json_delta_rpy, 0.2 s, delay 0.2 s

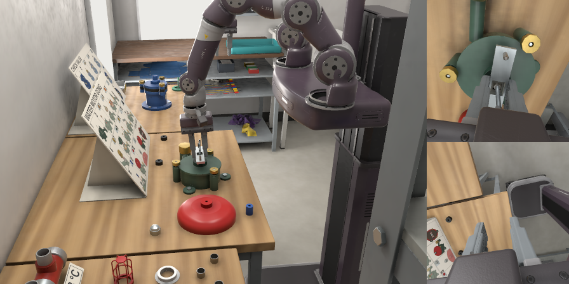R 286 -323 1163, 0 -1 -100, -100 2 0, 35. L 408 74 953, -7 6 -100, -100 2 7, 25. Base. Camera 487 1242 1545, -9 -90 -43, -99 11 -1

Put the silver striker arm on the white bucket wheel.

{"left": {"position": {"x": 0.5, "y": 2.4, "z": -0.9}, "rotation": {"roll": 0.0, "pitch": -0.3, "yaw": -0.1}, "grip": 0.00}}
